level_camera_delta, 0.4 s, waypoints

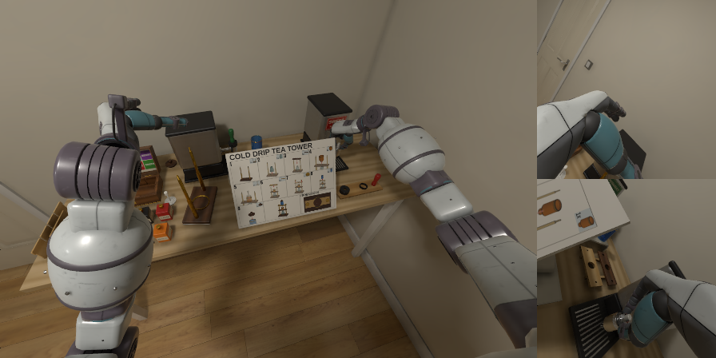R 328 571 764, 16 94 29, -76 -7 64, 7, tips 21 37 153, 24 74 155, 9 56 78. L -273 249 454, 32 34 89, 92 11 -37, 119, tips 21 13 152, 30 -130 154, 6 -130 154. Base. Camera 719, 0 73 69, 100 0 0

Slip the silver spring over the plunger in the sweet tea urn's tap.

R501471499500499500522t500484500i498518500m500498511 L500500500 B500500500
